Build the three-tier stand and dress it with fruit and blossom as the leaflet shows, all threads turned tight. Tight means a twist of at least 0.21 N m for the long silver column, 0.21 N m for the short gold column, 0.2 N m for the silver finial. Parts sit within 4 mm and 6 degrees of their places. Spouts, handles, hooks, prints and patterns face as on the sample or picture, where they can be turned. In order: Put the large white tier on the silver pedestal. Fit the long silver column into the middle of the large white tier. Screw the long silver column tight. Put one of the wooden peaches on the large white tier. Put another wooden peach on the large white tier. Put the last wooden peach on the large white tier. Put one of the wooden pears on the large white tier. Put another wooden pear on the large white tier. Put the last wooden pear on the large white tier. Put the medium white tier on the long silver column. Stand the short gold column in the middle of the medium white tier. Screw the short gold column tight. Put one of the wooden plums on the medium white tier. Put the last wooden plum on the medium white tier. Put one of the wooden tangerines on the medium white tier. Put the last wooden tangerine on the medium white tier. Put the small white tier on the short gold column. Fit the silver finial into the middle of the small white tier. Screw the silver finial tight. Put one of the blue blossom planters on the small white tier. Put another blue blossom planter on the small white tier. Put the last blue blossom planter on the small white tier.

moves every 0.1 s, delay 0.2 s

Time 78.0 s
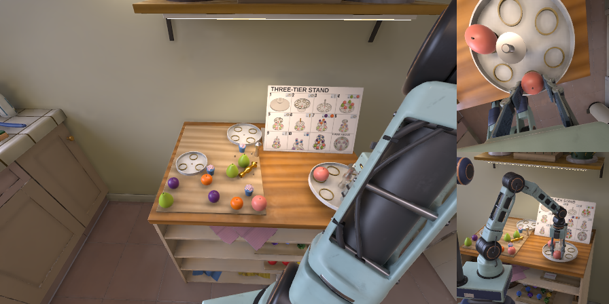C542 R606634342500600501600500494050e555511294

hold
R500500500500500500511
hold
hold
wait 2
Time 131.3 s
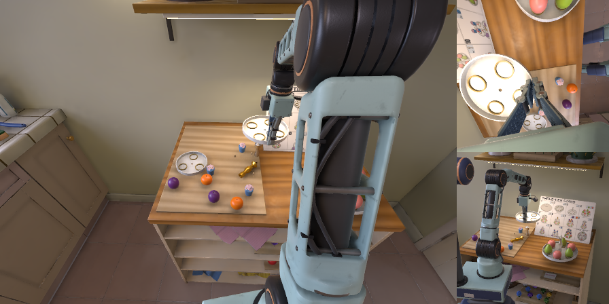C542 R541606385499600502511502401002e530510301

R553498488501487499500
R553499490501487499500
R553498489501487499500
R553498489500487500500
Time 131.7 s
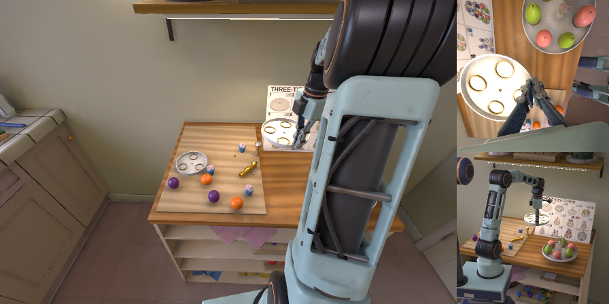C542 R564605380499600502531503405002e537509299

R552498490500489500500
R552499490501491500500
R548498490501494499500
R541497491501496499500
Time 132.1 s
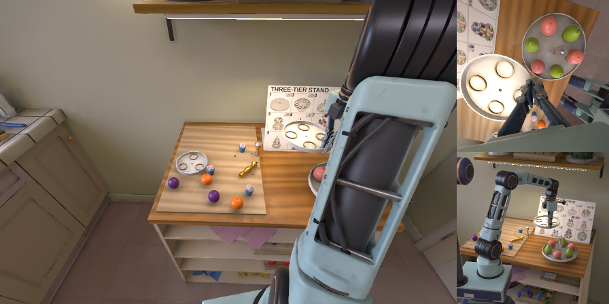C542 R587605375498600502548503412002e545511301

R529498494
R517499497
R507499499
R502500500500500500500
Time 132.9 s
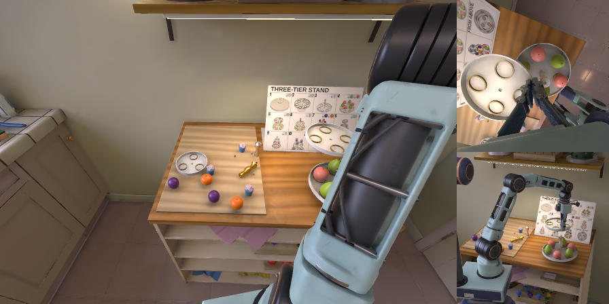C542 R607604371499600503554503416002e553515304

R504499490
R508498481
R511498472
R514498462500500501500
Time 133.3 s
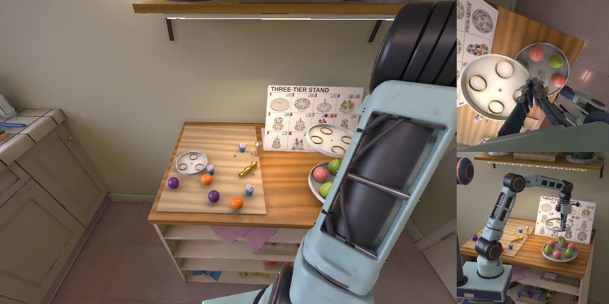C542 R608604369499600502554503416002e553514303

R516498457499500501500
R516498459
R513500467
R508503479
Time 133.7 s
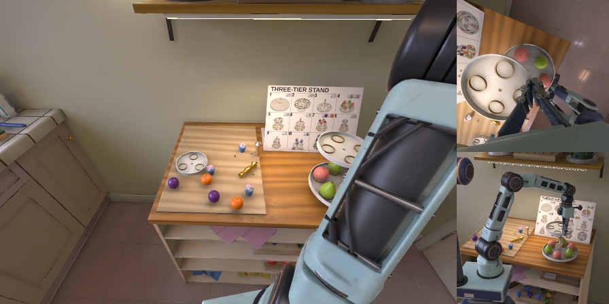C542 R613603356498600502554503416002e552510295

R504505489
R501503496
hold
hold
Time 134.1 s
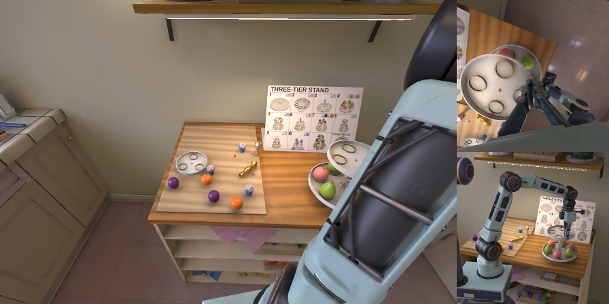C542 R617605344498600502554503416002e552509291

hold
R500500500
R500501500
R501502501501500500500
R501503501
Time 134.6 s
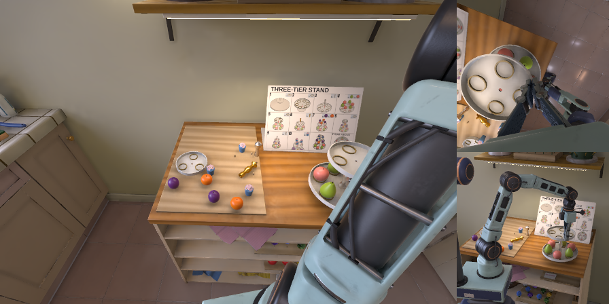C542 R618605343498600501554502416002e553509291

R500504500
R499504500
R499505500
R500505500
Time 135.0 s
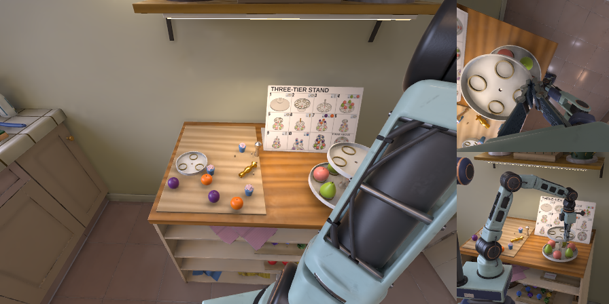C542 R618606344498600502554503416002e553509291

R500505500
R500504500
R500504500
R500504500
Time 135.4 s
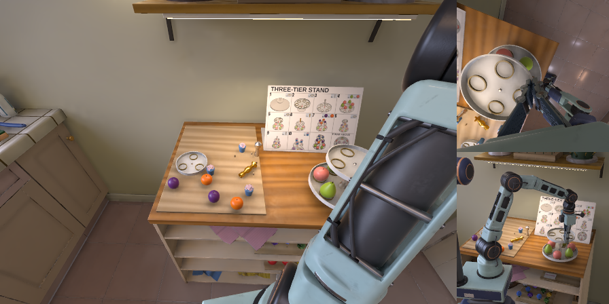C542 R618609344498600502554503416002e553509292

R500504500
R500505500
R500505500
R500498500
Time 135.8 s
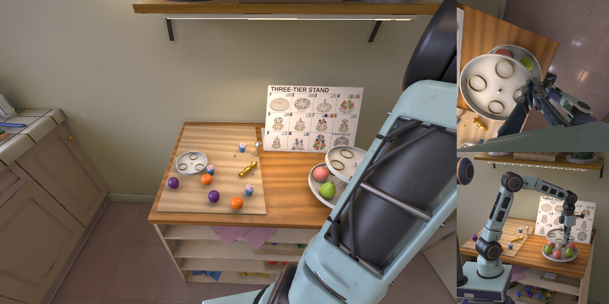C542 R618611344498600502554503416002e554510292

hold
hold
hold
hold
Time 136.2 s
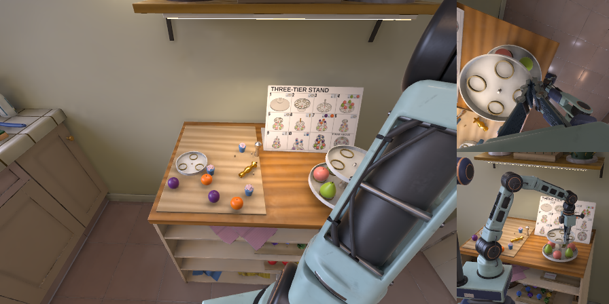C542 R618610344498600502554502416002e554510292

hold
R500499500501500500514
R500498500
R499498500
R500499500
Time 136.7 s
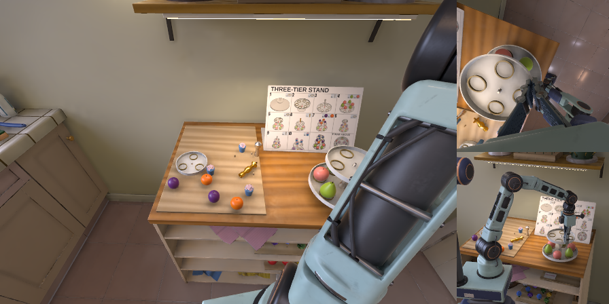C542 R618610344498600502554503416005e553510292

hold
hold
hold
hold
R500496500
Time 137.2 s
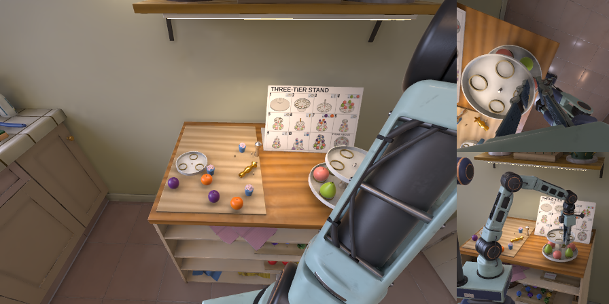C542 R618610344498600503554503416020e553509292

R500491500
R500485500
R499481501
R494481504
R486484508500499500500
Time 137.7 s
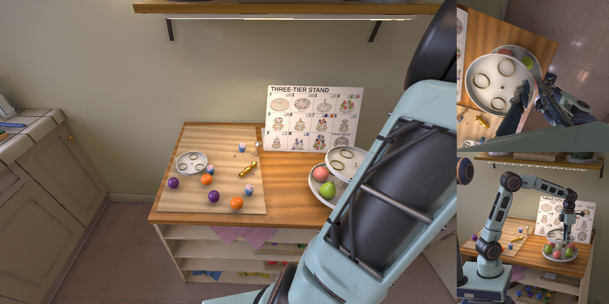C542 R618606344498600503554503416020e553509291

R473490516500493499500
R463495522500486499500
R457497526502473498500
R458499526503461497500
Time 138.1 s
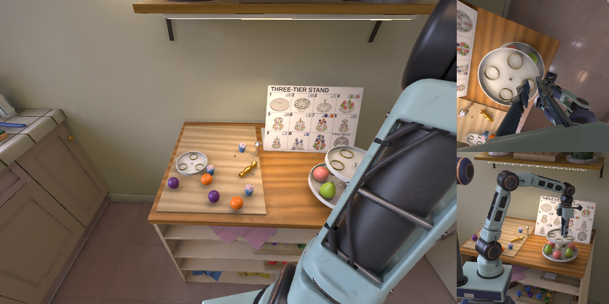C542 R612600347499600503557503418020e549507289

R460500524504455497500
R463502523505454498500
R464505522506453499500
R465507521506453500528
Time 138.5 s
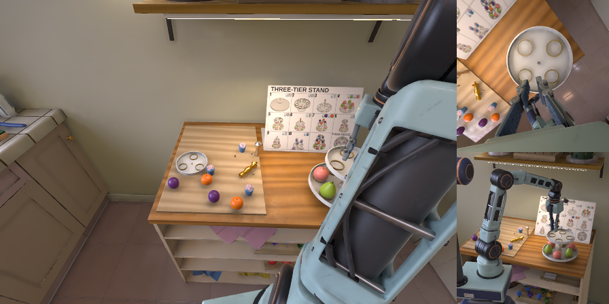C542 R596599357501600506587502451020e543505286

R465509521506452501500
R465510521506452502500
R465512521505453503500
R465514521505452503500
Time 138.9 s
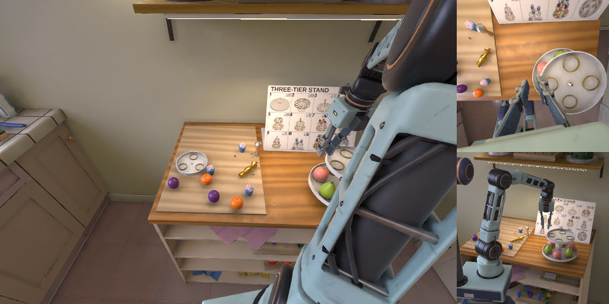C542 R578602368495599514596501528027e542505285

R466516521504452504500
R466517520503452505500
R467518520503452506500
R468519519502452506500
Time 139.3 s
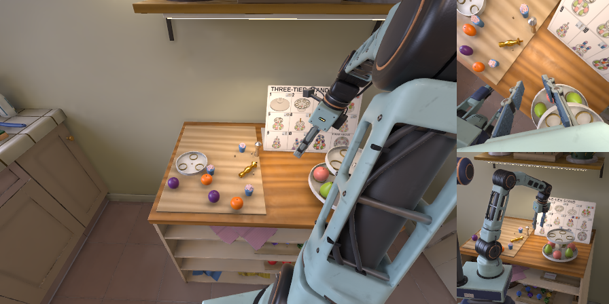C542 R563607377481597512555501584048e545508293

R469520518501452506500
R468522518500453506500
R466525520499457505500
R464529521499461504500
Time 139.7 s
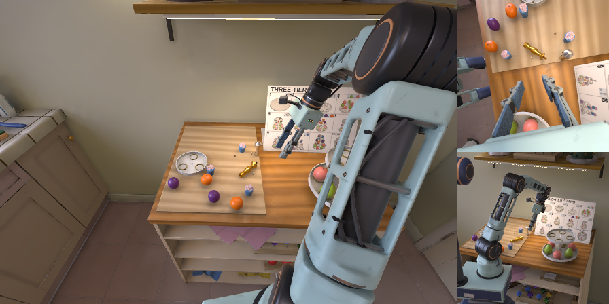C542 R549616385470595495485501599048e552517309

R467531520499474503500
R473530516500487501500
R484524509
R492516504501499500500
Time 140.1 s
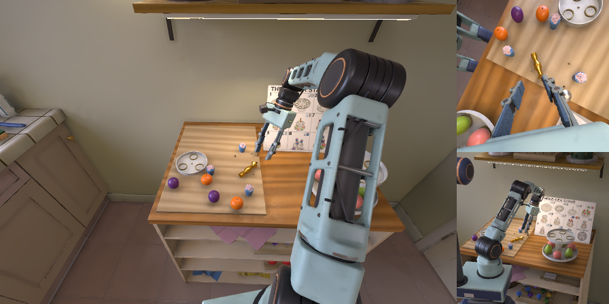C542 R534628393472593476436500576048e552533327

R499507501
hold
hold
hold
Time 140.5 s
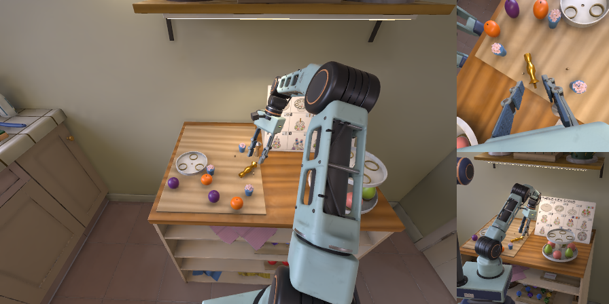C542 R530635396473593475432500573048e550538332

R500500500
R500501500
R500503500
R499507499
R499512499500501501500
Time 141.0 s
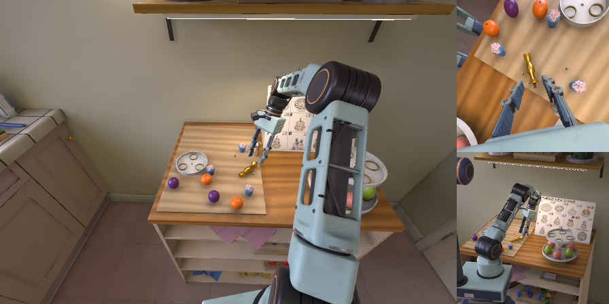C542 R530635396473593475432500574048e551538332

R499517499
R500518500
R500516500
R500510500
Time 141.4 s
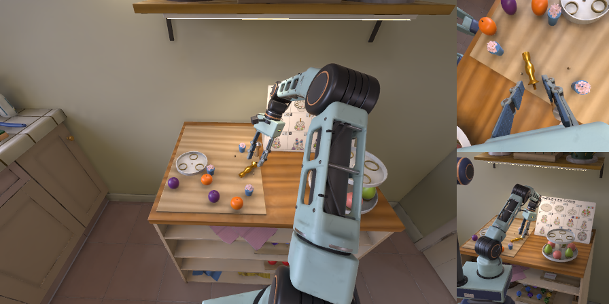C542 R529640396472593476433499574048e551539333

R500505499
R500502500
R500501500
hold
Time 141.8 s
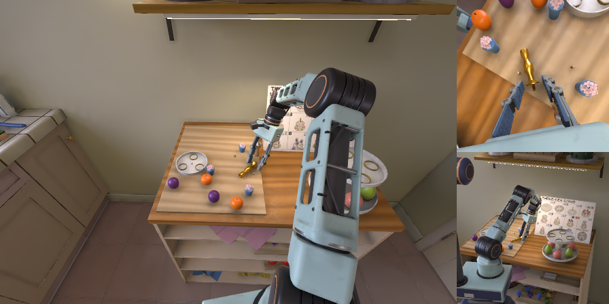C542 R529645396472593476433499574048e552541334

R500500500500500500460
R500500500500500500460
R500500500500500500460
R500500500500500500463
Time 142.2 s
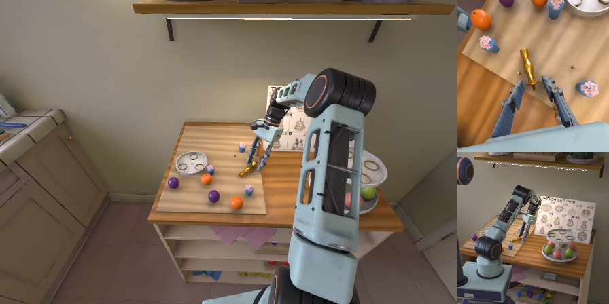C542 R529645396472593476433499574046e552541334

hold
hold
hold
hold
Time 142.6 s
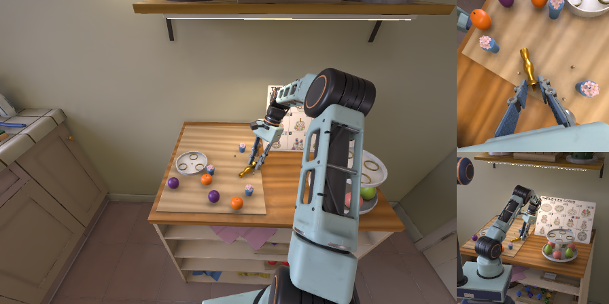C542 R529645396472593476433499574029e552541334

R500496500
R500491500
R500484500
R501479499
R505472498
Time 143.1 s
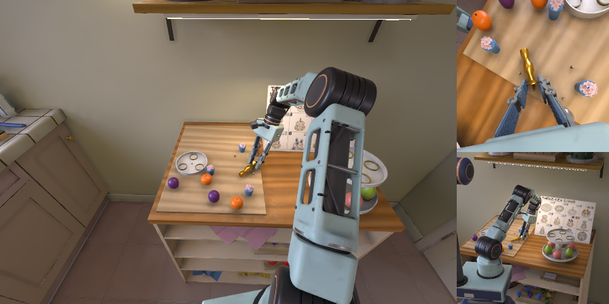C542 R529643396472593476433499574028e552540334

R510467495500500499500
R518462491503503496500
R525460487507506492500
R530459484511510485500
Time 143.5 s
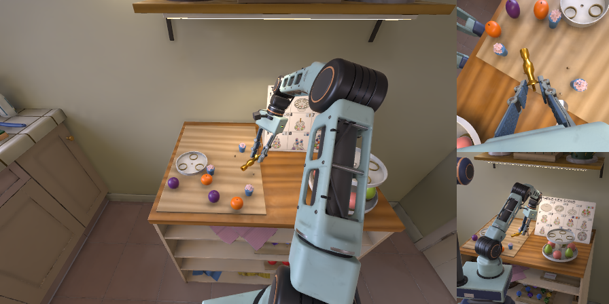C542 R532632395472593476433499574028e551535330

R532460484514513480500
R532462484515514477500
R534462484514514475500
R535462483513515473500
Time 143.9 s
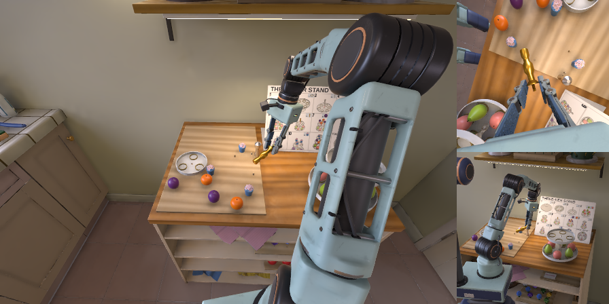C542 R544615389490599494444499583028e546516310

R537464483511515472500
R538466483509515472500
R539468483508516472500
R542470481507516471500
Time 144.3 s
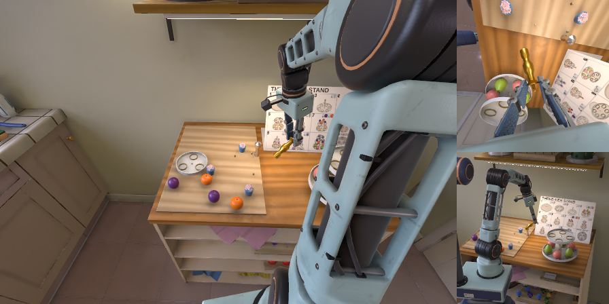C542 R559599381529595512463499593028e535505289

R543473480505515470500
R546478481503515470500
R547483481502515472500
R547489482501512477500
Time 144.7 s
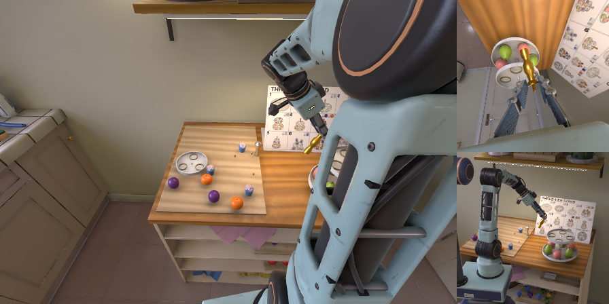C542 R577586373567573511485499599028e531503283

R544495483500508484500
R535505486499504491500
R523513491500502496500
R512515495
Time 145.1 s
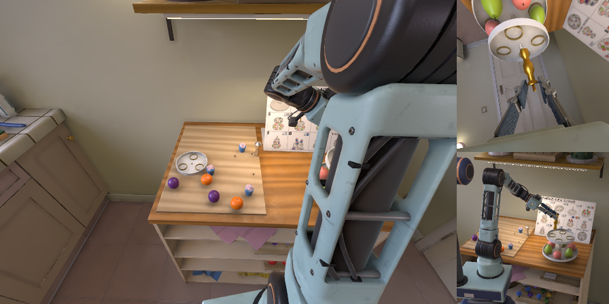C542 R597581364588547498503499600028e532505289

R505513498
R501508500
hold
R499500500
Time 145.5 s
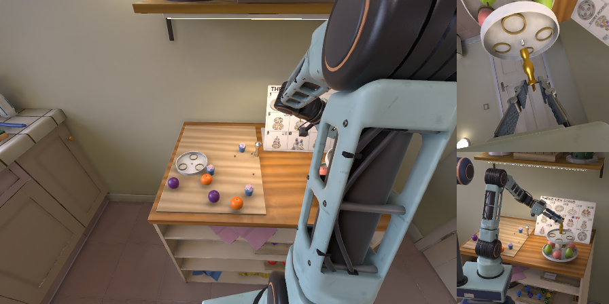C542 R603587362590543496504499600028e533506292

hold
hold
R500500501
R501501501
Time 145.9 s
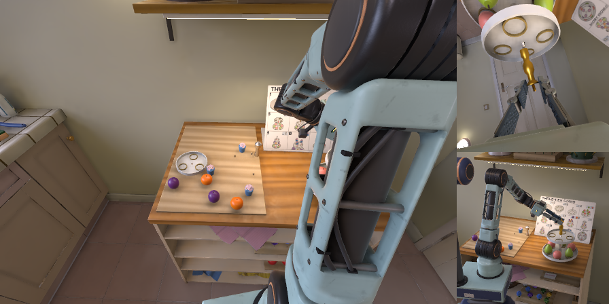C542 R603587362590543496504499600028e533506293

R501503501
R500505500
R499505500
R500505500
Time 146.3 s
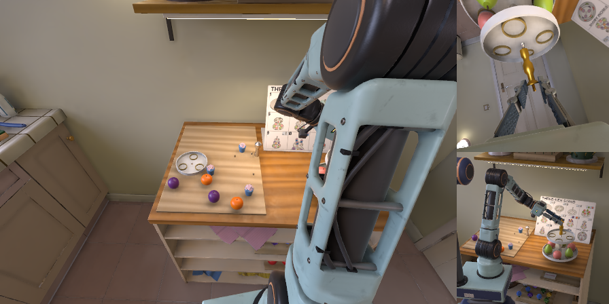C542 R604588362590544496505499600028e533507293

R500505500
R500506500
R499505500
R500505500
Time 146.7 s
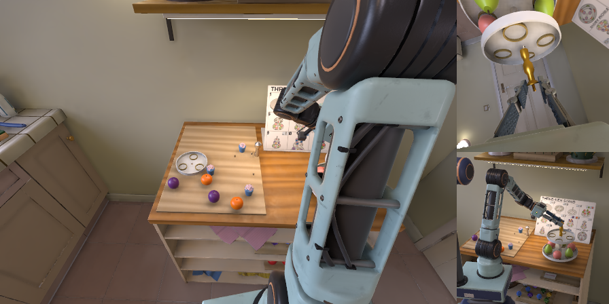C542 R603590362590543496504499600028e533507295

R500500500
hold
hold
hold
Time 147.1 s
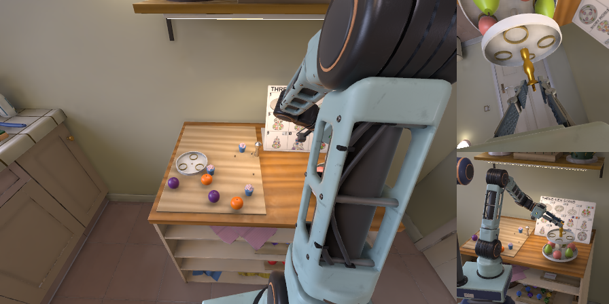C542 R604592362590543497505498600029e533507296

hold
hold
R499500501499500500523
hold
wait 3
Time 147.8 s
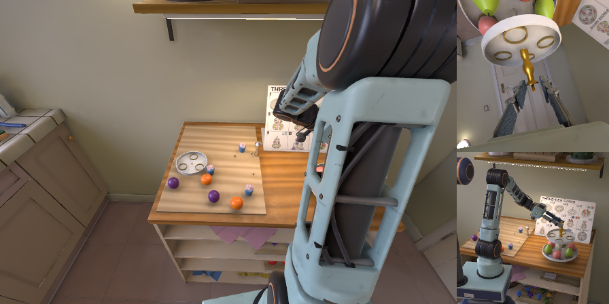C542 R603591362590543496505499600041e533507296

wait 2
R501500500500499502500
R501499500500497504500
R501499499500494508500
R501499498500492511500
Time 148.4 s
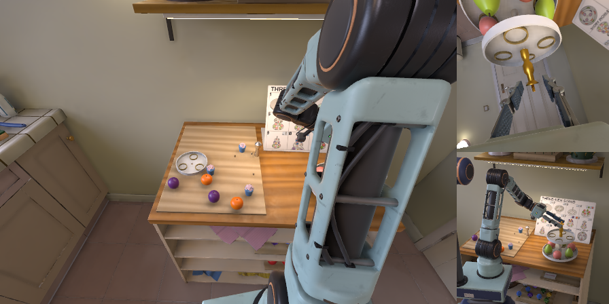C542 R603592362590544497504499600052e533507295

R501499498499491513500
R501499499499490515500
R502499499498489516500
R502499499498489516500
